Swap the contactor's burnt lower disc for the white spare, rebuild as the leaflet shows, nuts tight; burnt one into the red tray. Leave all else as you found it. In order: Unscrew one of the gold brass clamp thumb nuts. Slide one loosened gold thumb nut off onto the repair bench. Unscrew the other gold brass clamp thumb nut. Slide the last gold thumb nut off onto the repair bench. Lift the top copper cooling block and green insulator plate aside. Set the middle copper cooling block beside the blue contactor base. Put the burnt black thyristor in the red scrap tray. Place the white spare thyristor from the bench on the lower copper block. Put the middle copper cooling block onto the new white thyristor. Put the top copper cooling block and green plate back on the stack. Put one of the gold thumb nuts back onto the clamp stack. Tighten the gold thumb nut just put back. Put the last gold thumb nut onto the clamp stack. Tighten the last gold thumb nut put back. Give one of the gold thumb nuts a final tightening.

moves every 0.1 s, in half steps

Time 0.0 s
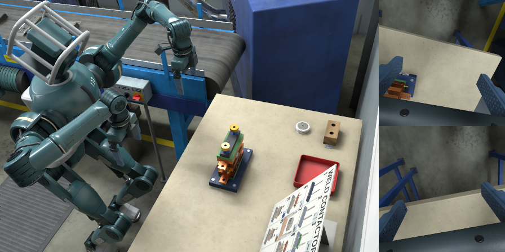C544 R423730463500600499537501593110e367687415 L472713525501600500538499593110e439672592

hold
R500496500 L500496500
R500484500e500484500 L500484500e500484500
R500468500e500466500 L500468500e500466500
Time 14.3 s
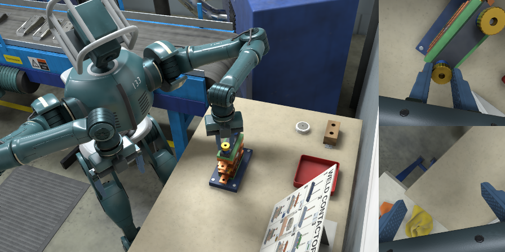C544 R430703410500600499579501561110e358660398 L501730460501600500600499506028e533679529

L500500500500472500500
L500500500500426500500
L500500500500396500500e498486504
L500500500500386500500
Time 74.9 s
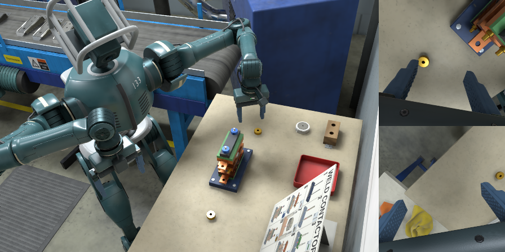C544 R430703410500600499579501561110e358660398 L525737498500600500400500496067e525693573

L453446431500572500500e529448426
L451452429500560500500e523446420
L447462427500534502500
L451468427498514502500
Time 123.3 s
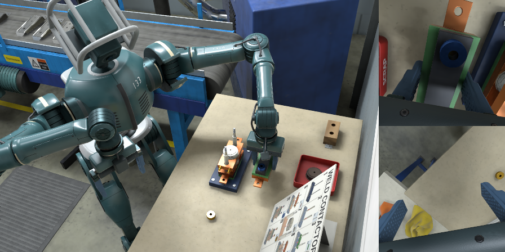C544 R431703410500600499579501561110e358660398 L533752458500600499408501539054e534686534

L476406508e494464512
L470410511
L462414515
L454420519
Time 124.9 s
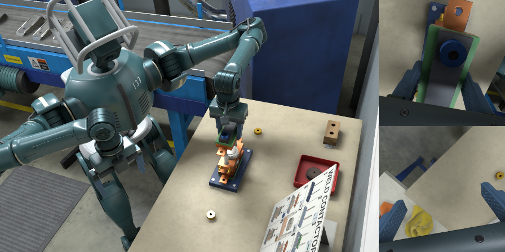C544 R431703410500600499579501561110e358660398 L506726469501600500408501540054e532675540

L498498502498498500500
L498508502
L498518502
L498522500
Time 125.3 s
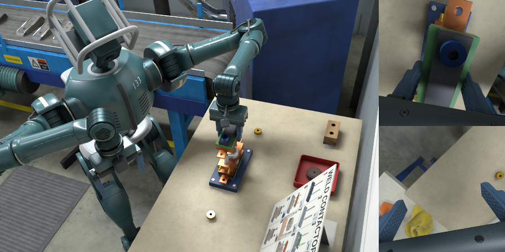C544 R431703410500600499579501561110e358660398 L506730470501600499408501539054e532677541

L498522500
L498518500
L500510500
L500504500
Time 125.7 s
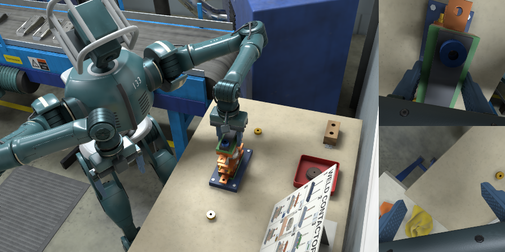C544 R431703410500600499579501561110e358660398 L506735470500600499408501539054e533679541

hold
hold
hold
L498496502500498500500
L498502502
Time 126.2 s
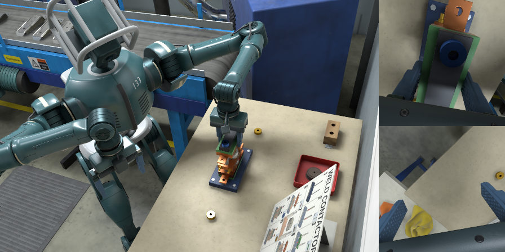C544 R431703410500600499579501561110e358660398 L506736470500600499408501538054e533679541

L498506502
L498508500
L498514500
L498518500
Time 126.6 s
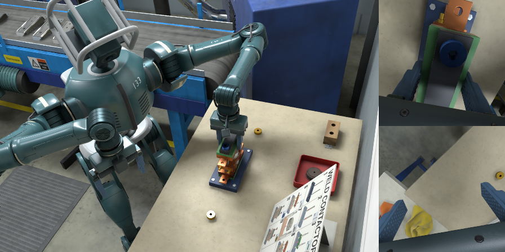C544 R431703410500600499579501561110e358660398 L506740470500600499408501538054e533681540

L498514502
L498510500e500500500
L498502500500500502500e498494498
hold
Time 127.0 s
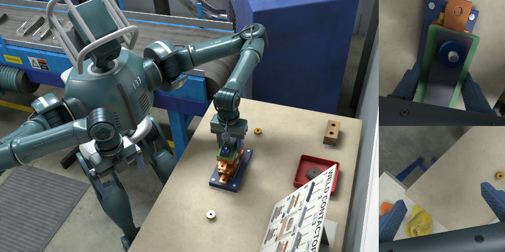C544 R431703410500600499579501561110e358660398 L505743470500600500408500538054e534681540

L498496500500500500500
hold
L498502500500500500514
hold
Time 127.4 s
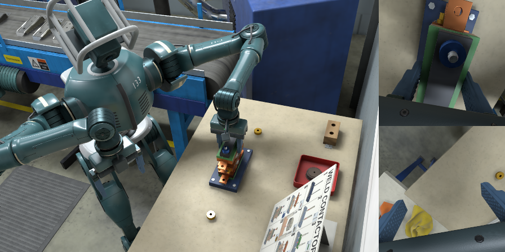C544 R431703410500600499579501561110e358660398 L505743470501600499408501538059e534681540

hold
hold
hold
L500490502
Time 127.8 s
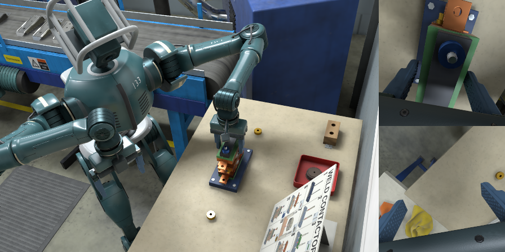C544 R430703410500600499579501561110e358660398 L505743470500600500408501538068e534681540

L500478502
L502458500
L500444498
L496448492
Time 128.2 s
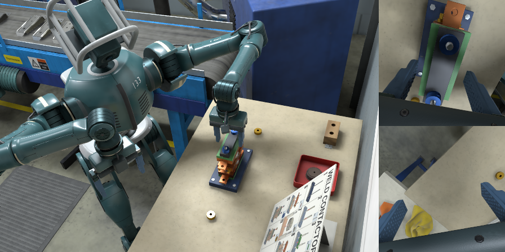C544 R430703410500600499579501561110e358660398 L505734469501600499408501538068e533679540

L492462482500500500474
L485476462
L475488440500498500500
L467502421500486500500e485476414
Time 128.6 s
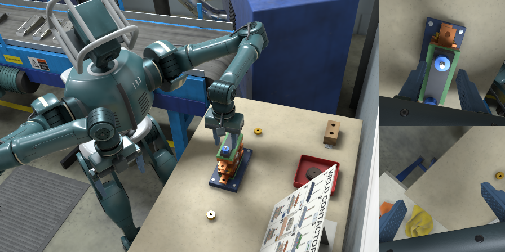C544 R431703410500600499579501561110e358660398 L501729459500600499407501536042e532675531

L462516411500468500500e478480402
L462528409500440500500e474488404
L463536413500418500500e470496407
L463544415498408500500e466502411
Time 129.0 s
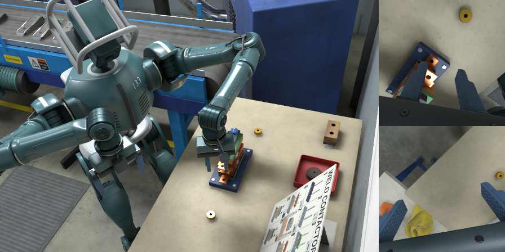C544 R431703410500600499579501561110e358660398 L493736440500600500401500488042e526672510

L463552417498406500500e461508415
L467562423498406500500
L473570434498410500500
L481572452498428500500
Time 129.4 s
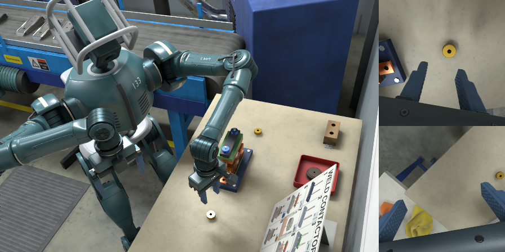C544 R430703410500600499579501561110e358660398 L486749424500600500430500429042e518675492

L489566470498450500500
L496550488500474498500
L500532498
L502516500
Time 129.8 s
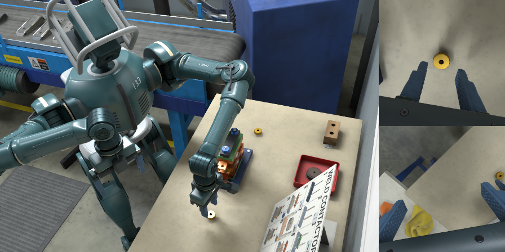C544 R430703410500600499579501561110e358660398 L485759421500600500443501418042e516680486

hold
L500500500
hold
L500500500
L500508500498500500500
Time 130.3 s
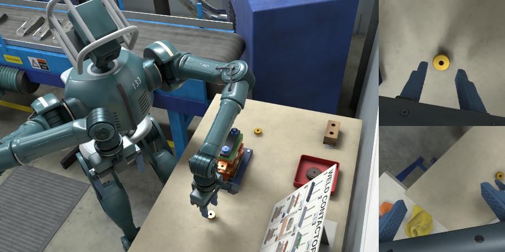C544 R430703410500600499579501561110e358660398 L485759421501600500443500418042e516681486

L502520502
L502534502
L500542500
L500536500
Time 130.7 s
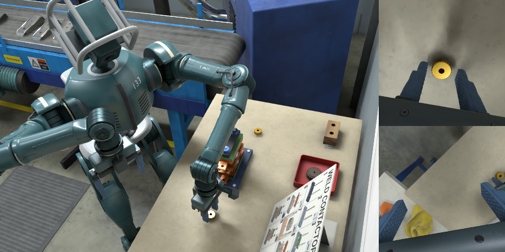C544 R430703410500600499579501561110e358660398 L485767421500600499443500418042e516684486

L500524500
L500510500
hold
L500500500
hold
L500500500500500500460
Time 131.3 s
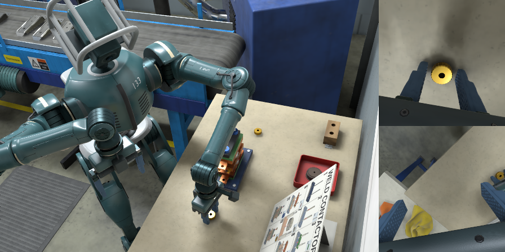C544 R430703410500600499579501561110e358660398 L485769421500600499443500418042e516686485

L500500500500500500460
L500500500500500500463
hold
L500498500
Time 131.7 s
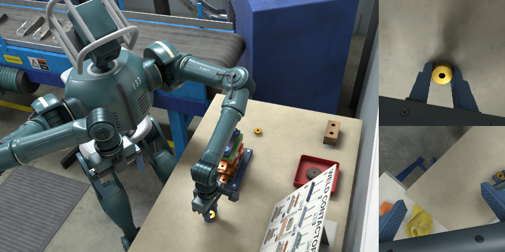C544 R430703410500600499579501561110e358660398 L485769421501600499443500418028e516686485

L500490500
L500476500
L502456504500494500500
L504440510500484500500
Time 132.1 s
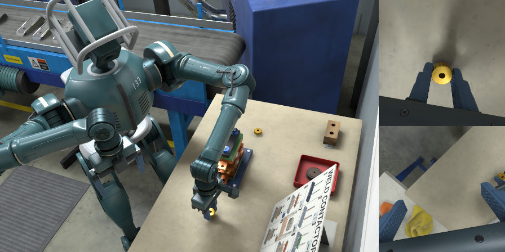C544 R430703410500600499579501561110e358660398 L485764422501600499444500417028e516683486

L510426524500464502500
L517416538500446502500e517440546
L521416550500436502500
L525420558502434500500
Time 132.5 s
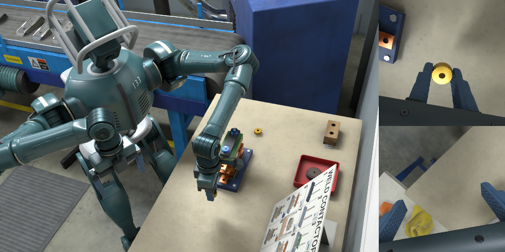C544 R431703410500600499579501561110e358660398 L489747429500600498478498403028e520671496

L529426565502434500500
L529430569502436502500
L531434571502436502500
L533440573502436500500
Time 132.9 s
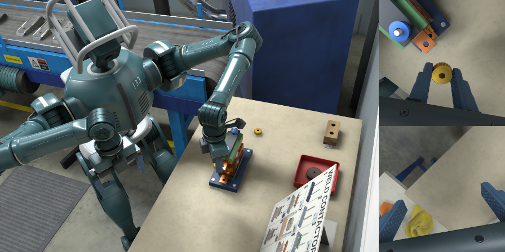C544 R431703410500600499579501561110e358660398 L495731444500600499527499404028e524662514

L531452569502446500500
L527462560500458500500
L519480546500474500500
L513498530502488500500
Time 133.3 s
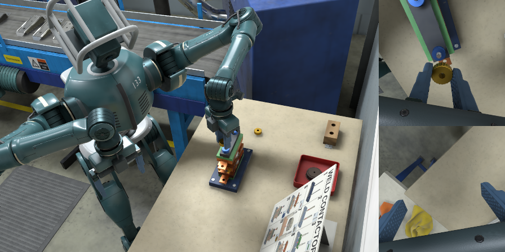C544 R431703410500600499579501561110e358660398 L500722457500600498556498417028e526660529

L508510514
L502514504
L500512500e498498498
hold
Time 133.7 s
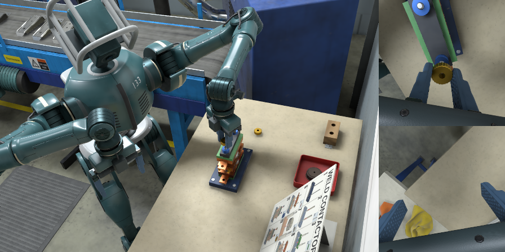C544 R431703410500600499579501561110e358660398 L501725459500600499558499418028e526661531

hold
hold
L500504500500496500500
L500508500500490500500
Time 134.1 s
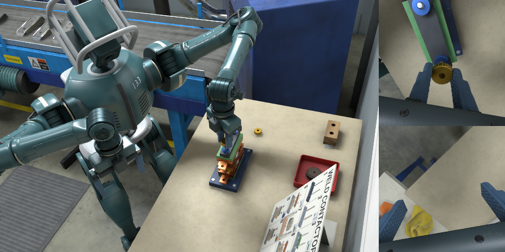C544 R430703410500600499579501561110e358660398 L501726459500600499559499420028e526660531

L500516500
L500518500500496500500
L500516500
L500510500
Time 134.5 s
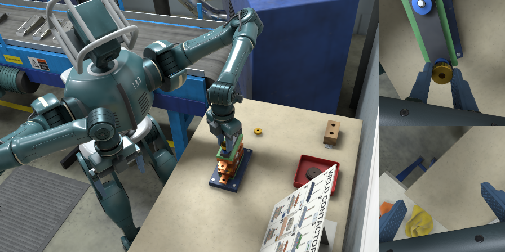C544 R431703410500600499579501561110e358660398 L501729459500600500562499422028e527661530

L500506500
hold
hold
L500500500500550500500
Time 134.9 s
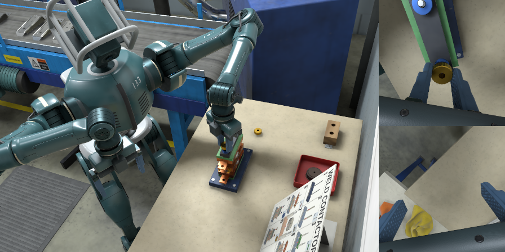C544 R430703410500600499579501561110e358660398 L501729459500600500558499418028e527662530

L500502500500598500500
L500502500500614500500e508516500
L500502500500616500500
L500502500500616500500
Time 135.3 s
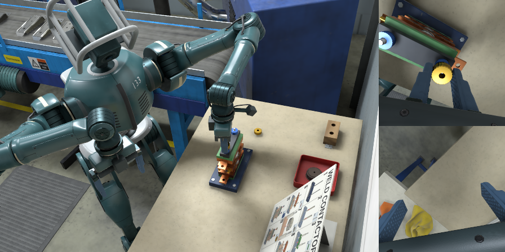C544 R430703410500600499579501561110e358660398 L501729460500600500475500403028e529666530

L502502500498616500500
L502502500498616500500e506516502
L502502500500618500500
L502502498500618500500
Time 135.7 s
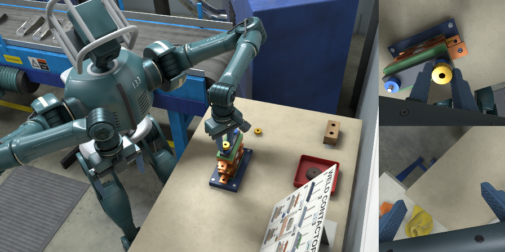C544 R430703410500600499579501561110e358660398 L501729460500600500409500458028e530669530

L502502498498616500500e504512500
L502502498498616500500
L502502498500616500500
L502502498500618500500
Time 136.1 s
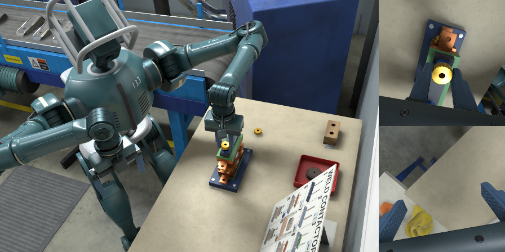C544 R430703410500600499579501561110e358660398 L502729460500600500410500544028e531673529

L500502498498616500500e504510502
L500500498500614500500
L500500498500616500500
L500498498498618500500
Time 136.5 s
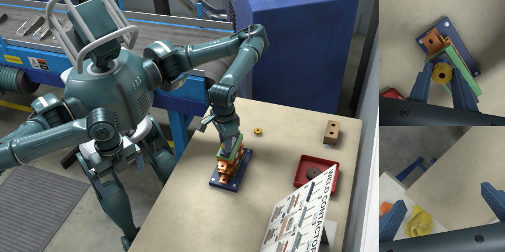C544 R431703410500600499579501561110e358660398 L502729459500600500476500597028e532676529

L500498498500618500500e502508498
L500496498500616500500
L500494498498616500500
L500494500500616500500e502506500
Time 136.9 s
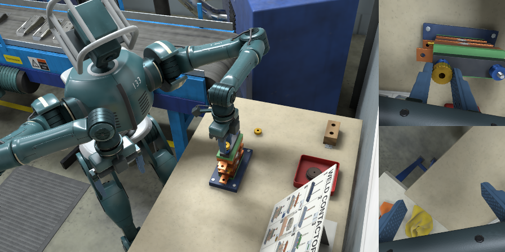C544 R431703410500600499579501561110e358660398 L502730459500600500560500580028e533678528

L500492500500618500500
L500490500500618500500
L500490500500608500500
L500490500500566500500e500498500
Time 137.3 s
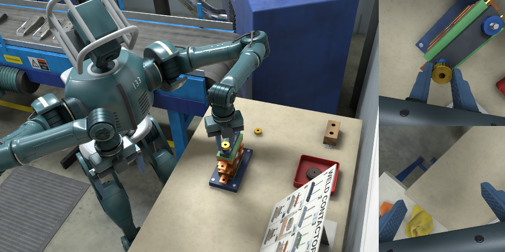C544 R431703410500600499579501561110e358660398 L501730459500600500599500511028e533681528

L500490500500524500500
hold
hold
L500490500500498500510
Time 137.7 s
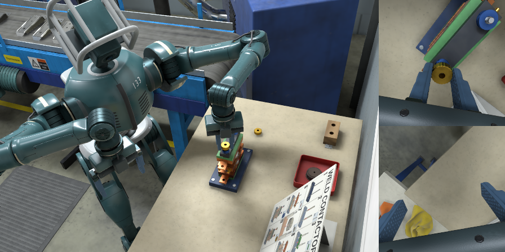C544 R431703410500600499579501561110e358660398 L501730459500600500600500506028e533680528

L500490500500498500509
L500490500500500500500
hold
L500504502500492500500
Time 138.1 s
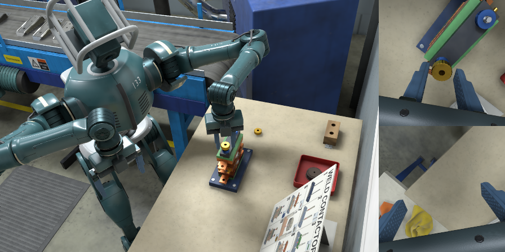C544 R431703410500600499579501561110e358660398 L502728459500600499600500508037e533680528

L500504502500450500500
L500502500500408500500
L500500500500388500500e496486500
L500500500500384502500
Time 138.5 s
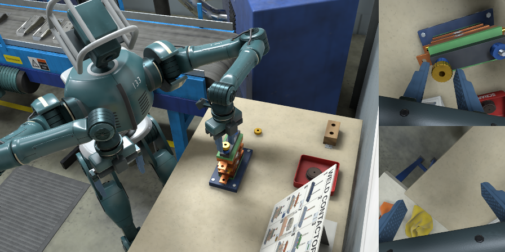C544 R430703410500600499579501561110e358660398 L502728459501600499572500569037e533678528

L500500500500384502500
L500502500500384500500e498488504
L500502500500382500500
L498500500500382500500
